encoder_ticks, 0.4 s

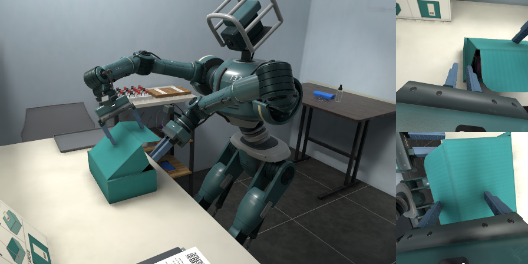R joints 104 10 -105 54 -45 91 -45, 516 -17 971, -35 30 -89, 93 0 -36, 99. L joints 120 37 -126 131 -135 66 98, 479 130 940, 74 -4 -67, -15 -98 -11, 20. Torso joints 319. Base. Camera 848 942 1374, -50 -78 -37, -85 53 3
3226,2166,849,2664,1542,3085,1531,99,3419,2468,614,3537,511,2795,3159,20,319,0,0,2048

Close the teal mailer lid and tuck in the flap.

3225,2166,849,2664,1542,3086,1532,99,3502,2582,563,3415,894,2543,2497,11,319,0,0,2048
